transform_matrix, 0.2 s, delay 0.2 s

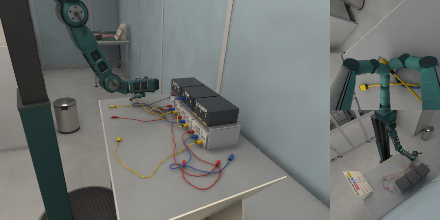R 434 229 42, -13 60 -79, 19 -77 -61, 8, tips 0 1 130, 14 8 137, -17 10 137. Base. Camera -112 -1034 596, 48 77 -42, 85 -52 3
matrix: 0.974 0.188 -0.127 0.434 0.227 -0.769 0.598 0.229 0.015 -0.611 -0.791 0.042; gripper: 0.008; thumb: 0.000 0.001 0.130; index: 0.014 0.008 0.137; middle: -0.017 0.010 0.137
base: 0.000 0.000 0.000

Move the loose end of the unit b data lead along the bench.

matrix: 0.993 0.093 0.071 0.440 0.021 -0.740 0.672 0.122 0.115 -0.666 -0.737 0.098; gripper: 0.000; thumb: 0.000 0.000 0.130; index: 0.000 0.000 0.126; middle: -0.002 0.002 0.126
